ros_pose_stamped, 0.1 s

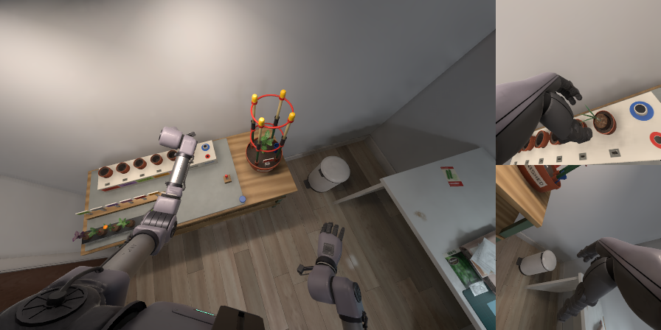R 281 -314 171, 24 -51 -83, 97 11 21, 96, tips 15 -12 123, 26 105 124, 5 106 125, -16 106 122, -40 102 103. L 564 449 198, 0 5 -100, -71 -70 -3, 57, tips 15 -11 124, 24 -83 125, 5 -83 126, -14 -83 122, -36 -83 109. Base. Camera 217 14 924, 39 9 -92, 23 -97 0
right_pose: {position: {x: 0.2811, y: -0.3139, z: 0.1708}, orientation: {x: 0.659, y: 0.693, z: -0.107, w: 0.274}}
right_gripper: {position: 0.0960}
right_thumb: {thumb_x: 0.0150, thumb_y: -0.0121, thumb_z: 0.1231}
right_index: {index_x: 0.0259, index_y: 0.1054, index_z: 0.1244}
right_middle: {middle_x: 0.0050, middle_y: 0.1063, middle_z: 0.1253}
right_ring: {ring_x: -0.0161, ring_y: 0.1062, ring_z: 0.1217}
right_little: {little_x: -0.0397, little_y: 0.1020, little_z: 0.1032}
left_pose: {position: {x: 0.5643, y: 0.4486, z: 0.1983}, orientation: {x: -0.923, y: 0.384, z: 0.011, w: 0.021}}
left_gripper: {position: 0.0573}
left_thumb: {thumb_x: 0.0148, thumb_y: -0.0106, thumb_z: 0.1243}
left_index: {index_x: 0.0238, index_y: -0.0830, index_z: 0.1254}
left_middle: {middle_x: 0.0050, middle_y: -0.0828, middle_z: 0.1257}
left_ring: {ring_x: -0.0140, ring_y: -0.0831, ring_z: 0.1218}
left_little: {little_x: -0.0357, little_y: -0.0833, little_z: 0.1093}
base: {forward: 0.0000, left: 0.0000, turn_left: 0.000}

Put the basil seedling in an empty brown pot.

right_pose: {position: {x: 0.2807, y: -0.3138, z: 0.1709}, orientation: {x: 0.659, y: 0.693, z: -0.107, w: 0.274}}
left_pose: {position: {x: 0.5237, y: 0.4698, z: 0.2085}, orientation: {x: -0.913, y: 0.407, z: 0.011, w: 0.014}}
left_gripper: {position: 0.0584}
left_thumb: {thumb_x: 0.0147, thumb_y: -0.0107, thumb_z: 0.1243}
left_index: {index_x: 0.0237, index_y: -0.0831, index_z: 0.1254}
left_middle: {middle_x: 0.0050, middle_y: -0.0829, middle_z: 0.1257}
left_ring: {ring_x: -0.0140, ring_y: -0.0826, ring_z: 0.1218}
left_little: {little_x: -0.0356, little_y: -0.0828, little_z: 0.1096}
base: {forward: 0.0000, left: 0.0002, turn_left: 0.000}
